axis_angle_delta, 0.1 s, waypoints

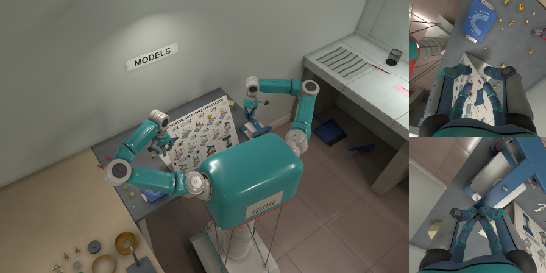R 420 -260 119, -5 -1 -100, -8 100 0, 9, tips 0 -10 123, 11 0 124, 0 12 123, -12 0 123. L 311 302 230, 0 0 -100, 12 99 0, 34, tips 0 23 123, 24 0 123, 0 -24 123, -23 0 124. Base. Camera -627 569 1474, 57 -30 -77, -45 -89 2

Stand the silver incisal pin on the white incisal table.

right position: -0.1 0.0 -0.4; gripper: 0.0; thumb: 0.0 0.8 -0.4; index: -1.3 0.0 -0.7; middle: 0.0 -1.2 -0.6; ring: 1.0 0.0 -0.5
left position: 0.1 -0.1 0.1; gripper: 3.3; thumb: 0.0 -0.1 0.0; index: 0.1 0.0 -0.1; middle: 0.0 0.0 0.0; ring: 0.0 0.0 0.0
base: 0.1 0.0 0.0
